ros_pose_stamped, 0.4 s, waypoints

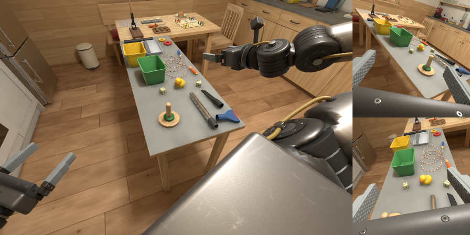R 433 -521 388, 94 -17 -30, -18 -98 0, 110. L 456 79 297, 58 -81 -7, -81 -58 3, 110. Base. Camera 111 -50 638, 51 -43 -74, -64 -77 0
right_pose: {position: {x: 0.4329, y: -0.5210, z: 0.3885}, orientation: {x: 0.802, y: -0.074, z: 0.590, w: 0.053}}
right_gripper: {position: 0.1100}
left_pose: {position: {x: 0.4565, y: 0.0786, z: 0.2973}, orientation: {x: 0.655, y: -0.326, z: 0.601, w: 0.322}}
left_gripper: {position: 0.1100}
base: {forward: 0.0000, left: 0.0000, turn_left: 0.000}

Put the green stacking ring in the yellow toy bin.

right_pose: {position: {x: 0.4733, y: -0.4996, z: 0.2587}, orientation: {x: 0.872, y: -0.089, z: 0.481, w: -0.016}}
left_pose: {position: {x: 0.4566, y: 0.0785, z: 0.2973}, orientation: {x: 0.655, y: -0.326, z: 0.601, w: 0.322}}
